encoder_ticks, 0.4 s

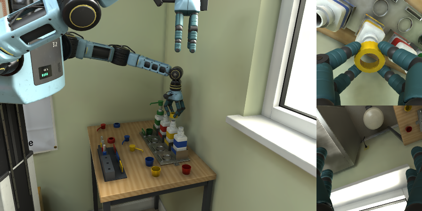R joints 123 -6 -130 15 -41 112 109, 577 -114 602, 0 0 -100, 0 100 0, 112, tips 19 -66 131, 19 66 131, -19 66 131, -19 -66 131. L joints 74 49 -88 57 -93 76 152, 563 412 211, 0 0 -100, -81 59 0, 21, tips 19 19 130, 19 -18 130, -19 -18 130, -19 19 130. Torso joints 872. Base. Camera 553 -787 642, -6 95 -31, 100 7 4
3445,1978,566,2216,1585,3319,3284,112,19,-66,131,19,66,131,-19,66,131,-19,-66,131,2895,2605,1047,2694,984,2915,3780,21,19,19,130,19,-18,130,-19,-18,130,-19,19,130,872,0,0,2048

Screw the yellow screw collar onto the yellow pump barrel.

3446,1980,567,2220,1585,3318,3286,112,19,-66,131,19,66,131,-19,66,131,-19,-66,131,2853,2576,1044,2645,982,2864,3762,6,18,11,127,20,-2,124,-18,-3,124,-18,3,124,872,0,0,2048
